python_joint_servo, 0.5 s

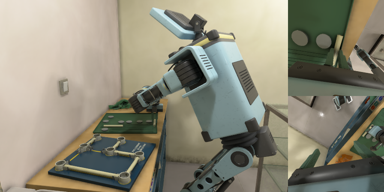R joints 108 73 -63 140 104 -104 84, 323 -299 1006, 0 0 -100, 27 96 0, 110. L joints 84 -1 -82 80 -124 93 17, 436 -76 747, 0 1 -100, -87 -49 -1, 15. Torso joints 405. Base. Camera -297 1074 1249, 57 -79 -23, -82 -58 -2
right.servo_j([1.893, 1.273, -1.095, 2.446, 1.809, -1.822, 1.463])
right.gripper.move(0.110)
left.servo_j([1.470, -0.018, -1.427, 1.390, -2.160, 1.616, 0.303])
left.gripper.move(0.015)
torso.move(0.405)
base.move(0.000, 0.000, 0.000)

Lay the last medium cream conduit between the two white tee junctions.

right.servo_j([1.893, 1.272, -1.095, 2.446, 1.809, -1.822, 1.465])
left.servo_j([1.530, 0.038, -1.399, 1.508, -2.095, 1.681, 0.234])
left.gripper.move(0.006)
